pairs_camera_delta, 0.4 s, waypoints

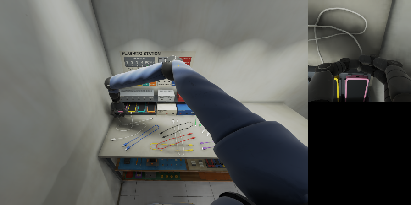R -317 124 951, -8 72 69, -100 -4 -8, 0, tips 0 -11 158, 15 7 158, -15 16 163. Base. Camera 758, 0 -76 -65

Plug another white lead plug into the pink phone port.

position x=+6 y=-3 z=+3 rotation rx=+4.9 ry=-9.6 rz=+5.8 thumb thumb_x=+0 thumb_y=+7 thumb_z=-4 index index_x=+0 index_y=-2 index_z=-1 middle middle_x=+0 middle_y=-12 middle_z=-6 | base forward=+0 left=+0 turn_left=+0.1
